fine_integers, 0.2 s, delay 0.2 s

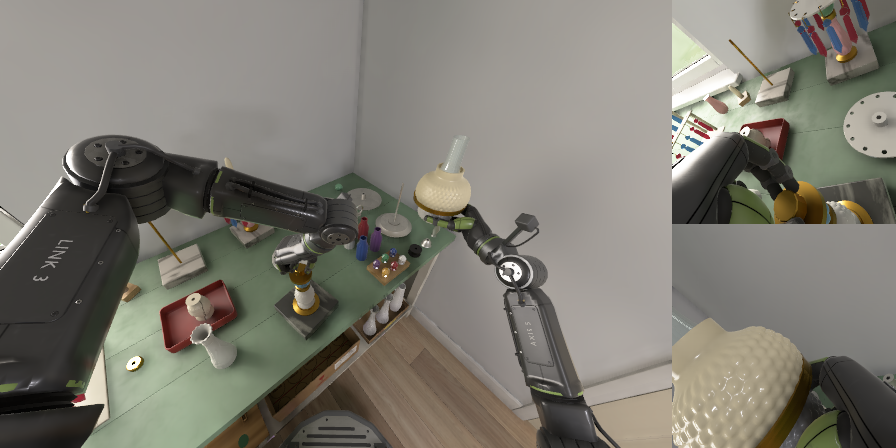R 563 -254 291, 56 82 -11, 83 -56 0, 72, tips 15 5 124, 23 91 126, 6 93 125, -10 43 56, -22 41 51. L 438 92 206, 0 0 -100, -30 -95 0, 20, tips 15 -29 124, 24 -63 125, 6 -65 124, -10 -40 62, -21 -40 56. Base. Head 1 43. Camera 108 -1 665, 73 1 -68, 1 -100 0
56297,-25373,29081,-17379,-9202,-15551,7162,1477,541,12413,2346,9129,12554,557,9276,12538,-996,4294,5622,-2207,4144,5077,43767,9232,20647,31017,-4765,-67,2048,1511,-2857,12396,2435,-6338,12543,571,-6473,12445,-976,-4037,6237,-2102,-3971,5638,0,0,0,117,7496

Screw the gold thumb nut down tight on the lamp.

56209,-25364,29289,-17390,-9234,-15558,5654,2077,6043,10708,2022,6014,12257,673,6162,11838,-1064,4214,5656,-2176,4148,5077,43800,9216,20673,26835,-16164,37,548,1610,-4112,12074,2306,-5466,12359,571,-5873,12345,-975,-4040,5849,-2102,-3971,5438,-4,2,1,108,7483
